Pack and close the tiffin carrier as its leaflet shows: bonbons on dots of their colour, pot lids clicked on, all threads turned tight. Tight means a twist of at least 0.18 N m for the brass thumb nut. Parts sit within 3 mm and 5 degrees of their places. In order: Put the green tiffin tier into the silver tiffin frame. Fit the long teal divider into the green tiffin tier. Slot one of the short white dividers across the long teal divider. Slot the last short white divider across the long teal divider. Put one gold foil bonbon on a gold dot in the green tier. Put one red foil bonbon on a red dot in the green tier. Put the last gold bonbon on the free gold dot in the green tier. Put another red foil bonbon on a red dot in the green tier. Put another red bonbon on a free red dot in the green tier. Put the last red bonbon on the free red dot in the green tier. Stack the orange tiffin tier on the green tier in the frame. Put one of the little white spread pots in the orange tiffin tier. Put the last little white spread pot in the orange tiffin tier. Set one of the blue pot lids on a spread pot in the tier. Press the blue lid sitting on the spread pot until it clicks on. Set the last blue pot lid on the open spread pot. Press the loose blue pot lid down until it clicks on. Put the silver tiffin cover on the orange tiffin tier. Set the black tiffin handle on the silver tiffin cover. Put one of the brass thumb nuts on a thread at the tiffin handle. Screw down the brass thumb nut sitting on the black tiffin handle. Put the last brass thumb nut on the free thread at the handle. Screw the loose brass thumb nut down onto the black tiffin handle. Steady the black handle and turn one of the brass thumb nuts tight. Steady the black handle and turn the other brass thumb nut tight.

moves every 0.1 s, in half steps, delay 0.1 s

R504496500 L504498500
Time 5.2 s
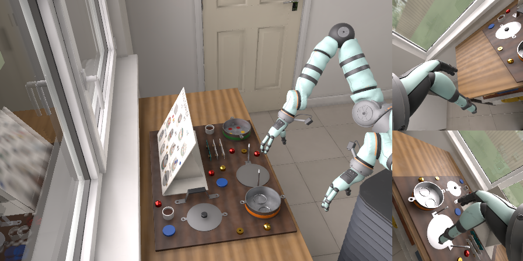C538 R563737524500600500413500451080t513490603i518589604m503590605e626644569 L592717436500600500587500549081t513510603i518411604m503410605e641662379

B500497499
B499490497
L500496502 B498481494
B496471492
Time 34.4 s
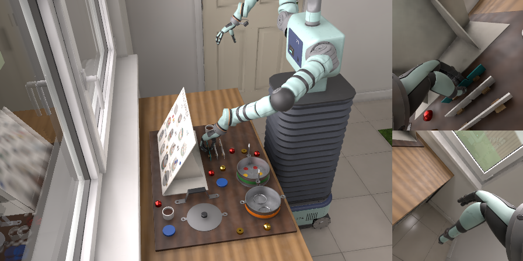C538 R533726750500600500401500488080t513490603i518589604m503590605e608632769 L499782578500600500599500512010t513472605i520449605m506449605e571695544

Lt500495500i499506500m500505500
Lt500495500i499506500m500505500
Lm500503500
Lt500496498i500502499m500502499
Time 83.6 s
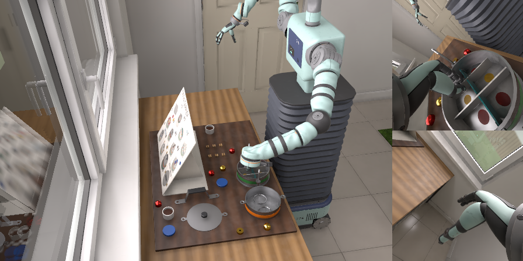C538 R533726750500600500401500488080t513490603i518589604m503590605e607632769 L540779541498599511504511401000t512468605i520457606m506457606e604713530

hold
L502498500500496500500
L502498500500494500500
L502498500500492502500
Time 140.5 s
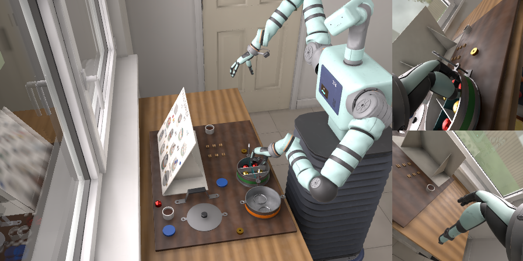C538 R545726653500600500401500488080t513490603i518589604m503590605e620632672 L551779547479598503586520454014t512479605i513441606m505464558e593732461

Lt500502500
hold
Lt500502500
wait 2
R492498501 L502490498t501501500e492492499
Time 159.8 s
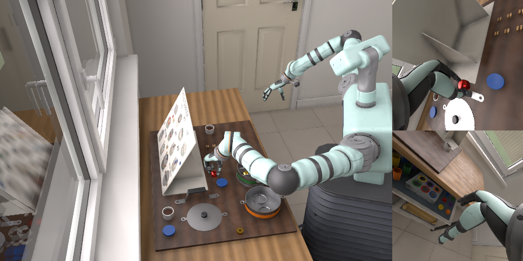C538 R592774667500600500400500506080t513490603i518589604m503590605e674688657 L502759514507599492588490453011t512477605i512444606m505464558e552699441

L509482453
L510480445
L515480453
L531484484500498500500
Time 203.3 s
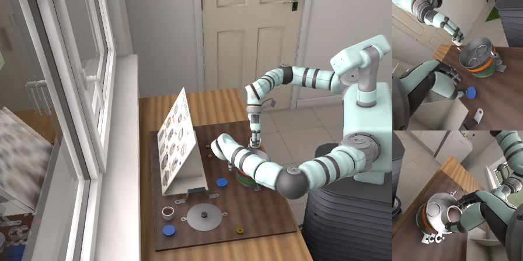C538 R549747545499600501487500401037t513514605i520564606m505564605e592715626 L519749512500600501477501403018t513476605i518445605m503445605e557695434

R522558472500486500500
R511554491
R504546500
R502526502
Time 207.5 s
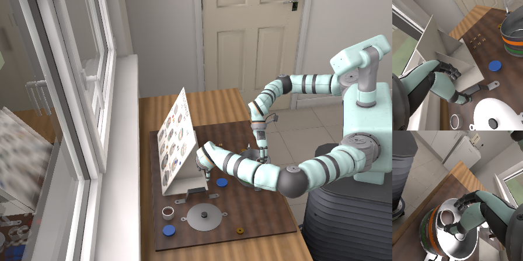C538 R554757539499600500496499400047t513509605i520569606m505569605e592721625 L490748499501600501542501409046t513489605i519431606m505430605e556694435

R525460590500516498500 L448520478498462502500e484512521
R528472604500518498500 L450524480500462502500e484510523
R530484608500518500500 L452526479500464502500
R528490608500518500500 L452528479500464502500
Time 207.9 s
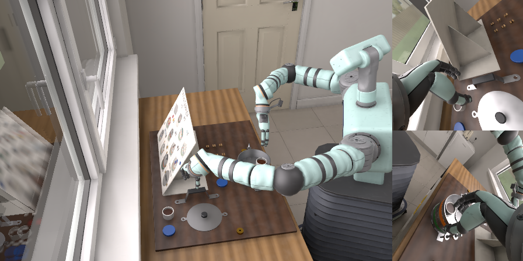C538 R559750555499600499485499401047t513509605i520569606m505569605e601717638 L479753495500600501563500422054t513493604i520427606m505427605e554695438

R528494610502518498500 L452530477498462502500
R530496610502518498500 L454534477498462500500
R530498610502518500500 L454534479500464502500
R528500610500518500500 L456536479500464502500
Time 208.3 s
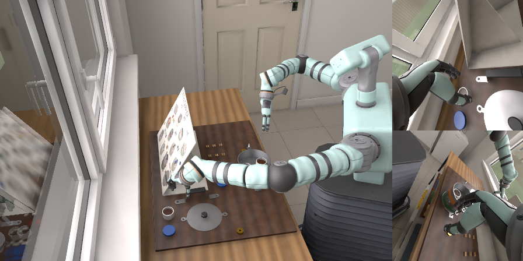C538 R565748579499600499472499404047t513509605i520569606m505569605e621714653 L468760490501600500582500443054t513494604i520427606m505427605e551698444

R528502608500516498500 L458538481498464502500
R528502604502510498500 L461538483498466502500
R525502588502504500500 L473540488500474500500
R519500563 L485538493500484500500
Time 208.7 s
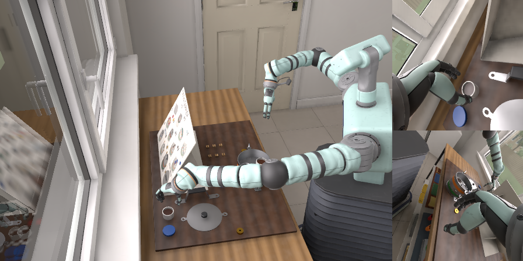C538 R571749602499600499461499408047t513509605i520569606m505569605e641709661 L458768486500600500594500466054t513494604i520427606m505427605e547704453

R510498533 L496522496
hold
hold
hold
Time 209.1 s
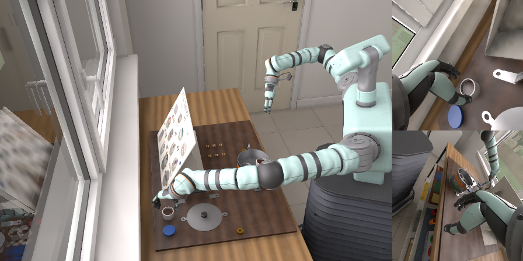C538 R573749611499600500461499408047t513509605i520569606m505569605e648707662 L456774485500600500596500473054t513494604i520427606m505427605e546708457

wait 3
R502498498
hold
R502498498
hold
hold
L504510502
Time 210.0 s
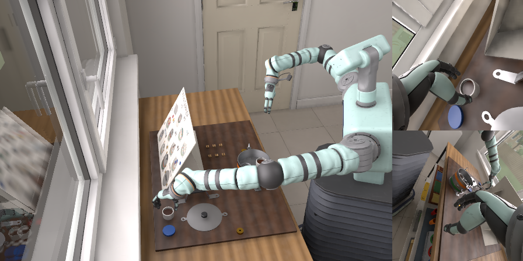C538 R573749611499600500461500408047t513509605i520569606m505569605e647708661 L456774485500600500596500473054t513494604i520427606m505427605e546708457

L504524502
L504528500
L504524498
L504514500498500502500
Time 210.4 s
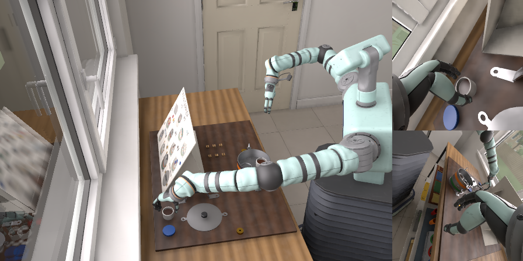C538 R573749611499600500461500408047t513509605i520569606m505569605e647708661 L456779485500600500596500473054t513494604i520427606m505427605e545712458

hold
hold
Lt500496500i500502500m500503500
Lt500494500i500504500m500505500
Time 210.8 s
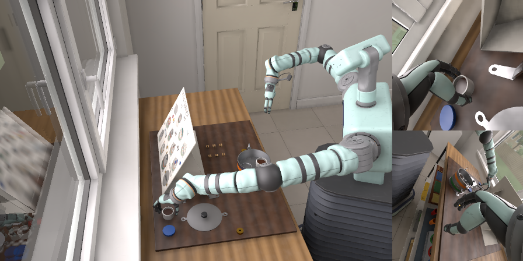C538 R573749611499600500461500408047t513509605i520569606m505569605e647708661 L456781485499600500596501473054t513494604i520427606m505427605e545713458

hold
Lt500495500i500504500m500505500
Lt500496500i500504500m500505500
Lt500496500i500504500m500505500
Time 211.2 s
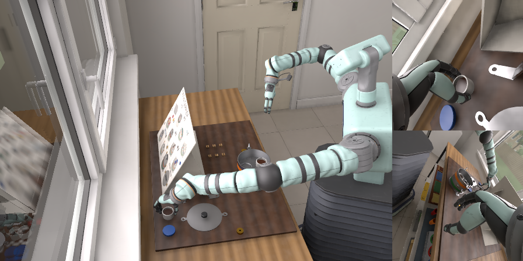C538 R573749611499600500461500408047t513509605i520569606m505569605e647708661 L456781485499600500596501473043t513488604i520431606m505433605e545713458

Lt499500500i500505500m500500501
Lt500501500i500505500m500499500
Li500506500
Lt500496500i500501500m500503499
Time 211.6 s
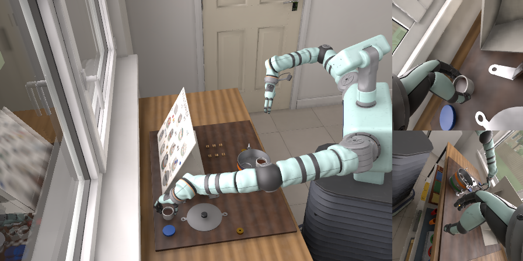C538 R573749611499600500461500408047t513509605i520569606m505569605e647708661 L456781485499600500596501473041t513488604i520436606m505434606e545713458

Lt501490499i500502499m500505499
Lt501488499m500506499
L504494500t501492499m500503499
L508480499t500492499i500504499m500504499
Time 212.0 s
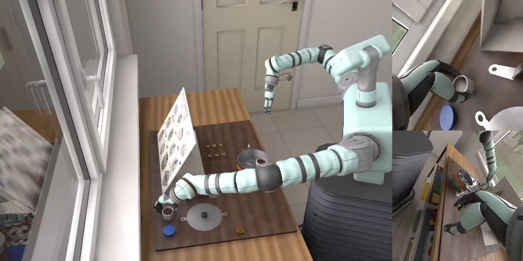C538 R573749611499600500461500408047t513509605i520569606m505569605e647708661 L456781485499600500596500473038t513486604i520436605m505435605e545713458

L518466501500504500500m500505499e503468484
L544460505500516500500t500492499e511448459
L571462509500526500500t500491499i499504500e525440436
L589462513502532498500t501490499i499505500m500505499e531446432
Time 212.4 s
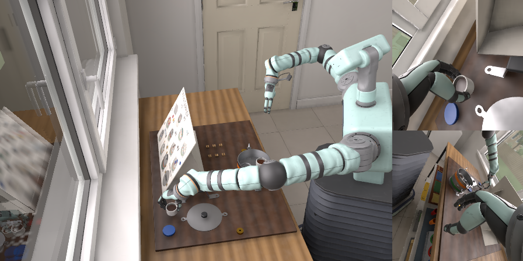C538 R573749611499600500461500408047t513509605i520569606m505569605e647707661 L462775486499600499594501465038t513486604i520436605m506435605e547705453

L596460519502534498500t501489498m500506499
L596458523500536498500
L596458527500538498500
L595458533500536498500
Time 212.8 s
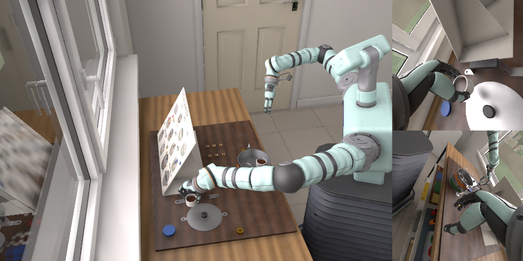C538 R573749611499600500461500408047t513509605i520569606m505569605e647708661 L482767489499600500582500443037t513486604i520436605m506436605e554694438

L595460535500536498500
L593460539500538498500
L591460541502538498500
L590462546502536498500e517484487
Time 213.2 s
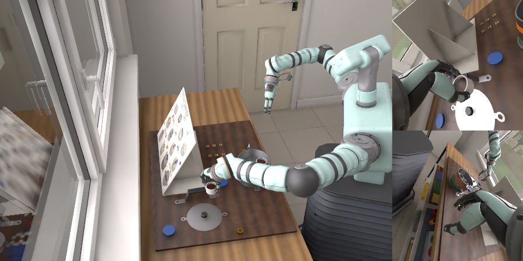C538 R573749611499600500461500408047t513509605i520569606m505569605e647708661 L504758498499600500561501421037t513486604i520436605m506436605e563688428

L588464550500536498500e510480497
L586466554500536498500
L584470558500538498500
L579474564500538500500
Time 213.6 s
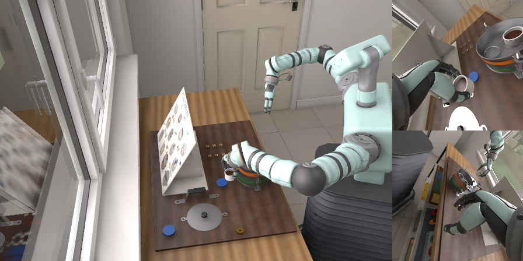C538 R573749611499600500461500408047t513509605i520569606m505569605e647708661 L520752508499600500541500409037t513486604i520436605m506436605e565685427

L575480571502536500500
L566488575502534498500
L552498574500532498500
L531508568500528500500
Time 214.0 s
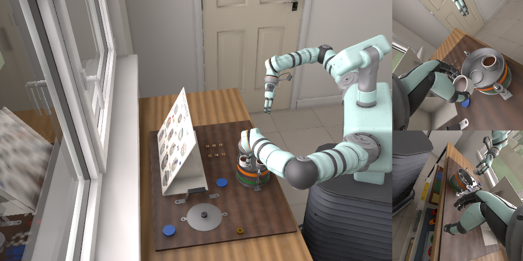C538 R573749611499600500461500408047t513509605i520569606m505569605e647708661 L535749523500600500516500401037t513486604i520436605m506436605e561684432

L514520557502524500500e462516555
L503534540502516500500e469518544
L498546522500510500500
L501548508
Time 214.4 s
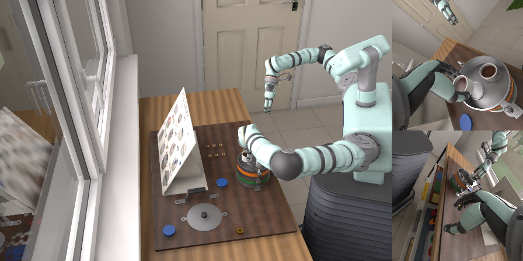C538 R573749611499600500461500408047t513509605i520569606m505569605e647708662 L538757535500600500499500400037t513486604i520436605m506436605e552688445

L502544500
L502524498
L502506498
hold
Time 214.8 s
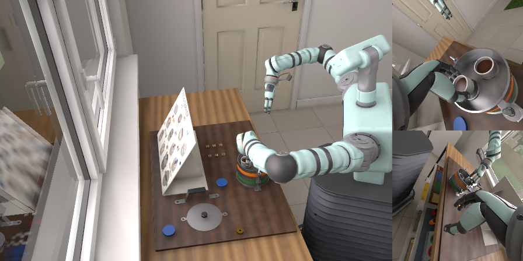C538 R573749611499600500461500408047t513509605i520569606m505569605e647708662 L538763535500600500499500400037t513486604i520436605m506436605e551691446

hold
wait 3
L500498498
hold
hold
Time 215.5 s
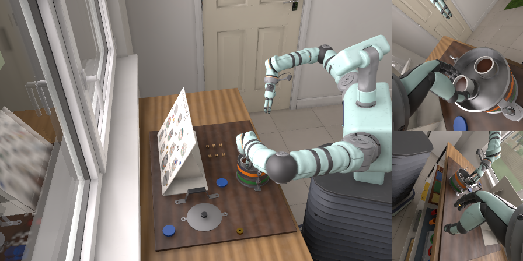C538 R573749611499600500461500408047t513509605i520569606m505569605e647708662 L537763535500600500499500400037t513486604i520436605m506436605e551691446

hold
L506498498502500502500
L506500498502500504500
L504506498502500504500
L504512498
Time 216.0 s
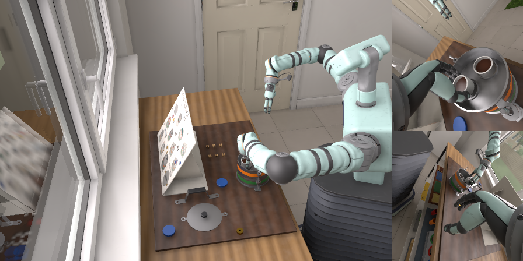C538 R573749611499600500461500408047t513509605i520569606m505569605e647708662 L538764535499600501499501400037t513486604i520436605m506436605e551691445

L502514498
L502514500
Lt499490498
L502500498
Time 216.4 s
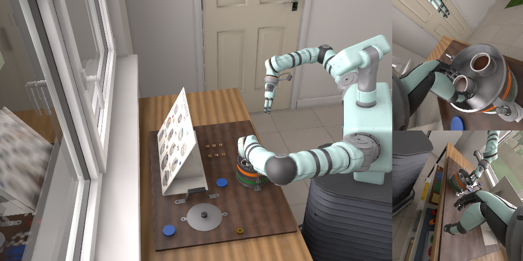C538 R573749611499600500461500408047t513509605i520569606m505569605e647708662 L538768535498600502499502400037t513486604i520436605m506436605e551693446

hold
hold
Lt500492499i500504499m500504499
Lt500497500i500501500m500502500
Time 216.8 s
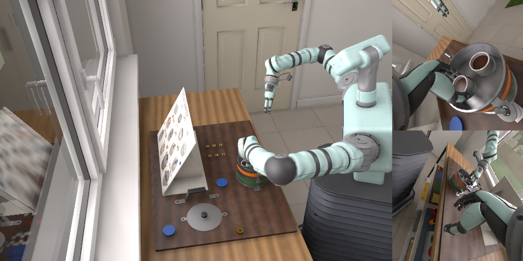C538 R573749611499600500461500408047t513509605i520569606m505569605e647708662 L538768535498600502499502400037t512486604i520436605m506436605e551693446

Lt500501500i500499500m500499500
Lt500501500i500498500
Lt500502500i500498500m500498500
Lt500502500i500497500m500497500
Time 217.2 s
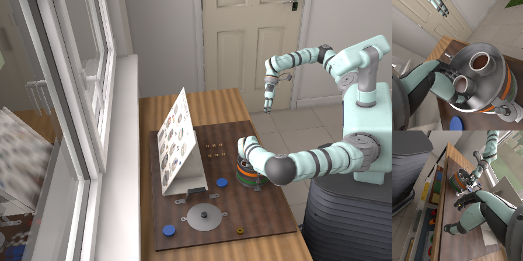C538 R573749611499600500461500408047t513509605i520569606m505569605e647708662 L538768535498600502499502400041t512488604i520435605m506434605e551693446

Lt500503500i500497500m500497500
Li500497500
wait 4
Lt501500500
hold
L502496498
L502486500
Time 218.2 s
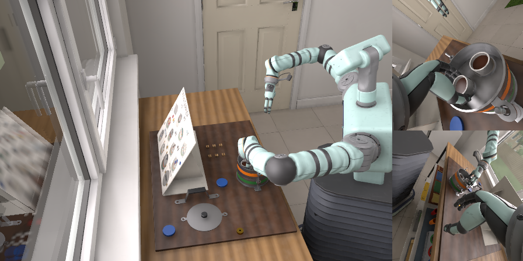C538 R573749611499600500461500408047t513509605i520569606m505569605e647708662 L538768535498600502499502400047t513491604i520431605m506431605e551693446

L502474500t500502500i500498500m500497500
L500458496t500506500i500494500m500494500
L497446490500496500500
L486450477500492500500
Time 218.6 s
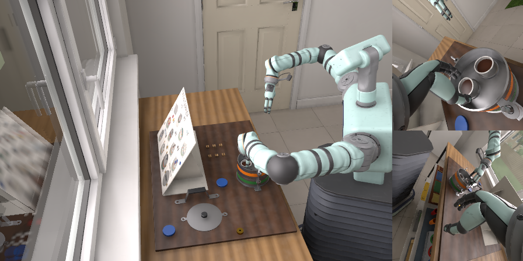C538 R573749611499600500461500408047t513509605i520569606m505569605e647708662 L537761534498600502499502400054t513494604i520428605m506427605e552691445

L475462464500488498500
L462484449500484498500e520494468
L453506437500482498500e520502466
L449526432498480498500
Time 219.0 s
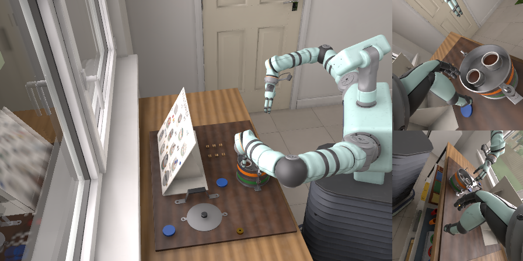C538 R573749611499600500461500408047t513509605i520569606m505569605e647708661 L530755525499600501510501400059t513496604i520425605m506425605e556688438

L451542429498480498500
L451552433500482500500
L455556437500488500500
L462550449
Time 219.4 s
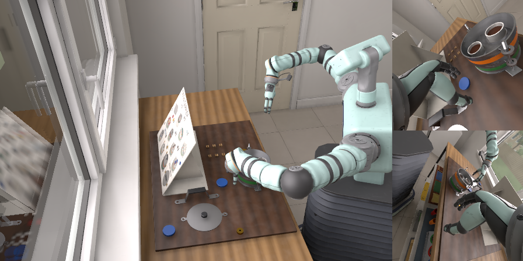C538 R573749611499600500461500408047t513509605i520569606m505569605e647708662 L519766511500600501523501403059t513496604i520425605m506425605e559693431

L471538466498498502500
L484524499
L492510533
L493510565500500500500e464508553
